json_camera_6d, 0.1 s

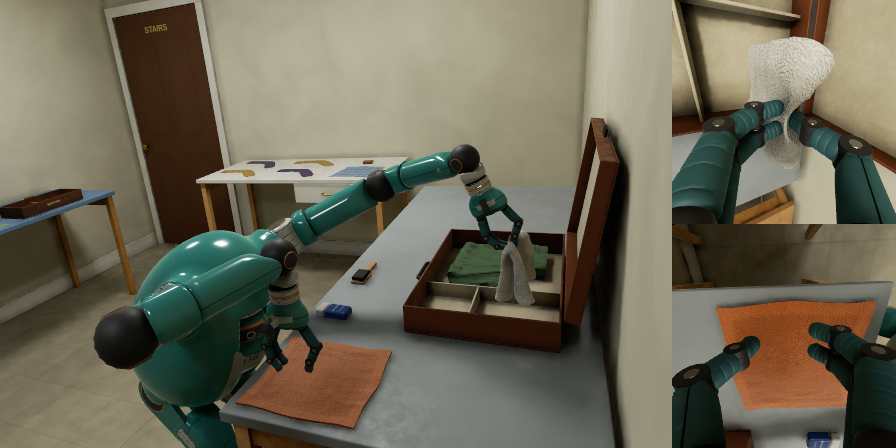R -85 284 1007, 10 95 31, -92 -3 40, 46, tips 0 -32 145, 12 31 146, -12 31 147. L 424 47 1212, 49 86 11, 78 -38 -51, 2, tips 0 12 144, 12 -8 145, -12 -7 145. Base. Camera 1506, -10 -94 -31
{"right": {"position": [-0.085, 0.284, 1.007], "rotation": [-0.384, 0.321, -0.866, -0.918, -0.032, 0.395], "gripper": 0.046, "thumb": [0.000, -0.032, 0.145], "index": [0.012, 0.031, 0.146], "middle": [-0.012, 0.031, 0.147]}, "left": {"position": [0.424, 0.047, 1.212], "rotation": [0.395, -0.339, 0.854, 0.775, -0.376, -0.508], "gripper": 0.002, "thumb": [0.000, 0.012, 0.144], "index": [0.012, -0.008, 0.145], "middle": [-0.012, -0.007, 0.145]}, "base": [0.000, 0.000, 0.000]}

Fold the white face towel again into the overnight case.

{"right": {"position": [-0.085, 0.284, 1.007], "rotation": [-0.384, 0.321, -0.866, -0.918, -0.032, 0.395], "gripper": 0.046, "thumb": [0.000, -0.032, 0.145], "index": [0.012, 0.031, 0.146], "middle": [-0.012, 0.031, 0.146]}, "left": {"position": [0.439, 0.057, 1.213], "rotation": [0.394, -0.340, 0.854, 0.769, -0.387, -0.509], "gripper": 0.000, "thumb": [0.000, -0.017, 0.125], "index": [0.012, 0.016, 0.133], "middle": [-0.012, 0.015, 0.133]}, "base": [0.000, 0.000, 0.000]}
